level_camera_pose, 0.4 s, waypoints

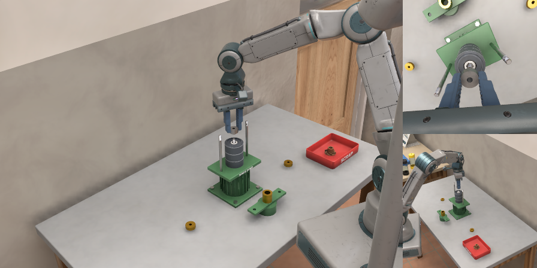R 58 698 1203, 0 100 0, -94 0 -34, 25. Camera 1719, -3 51 86, 100 6 0
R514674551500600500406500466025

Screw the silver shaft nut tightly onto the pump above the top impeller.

R514677550500600500406500466000
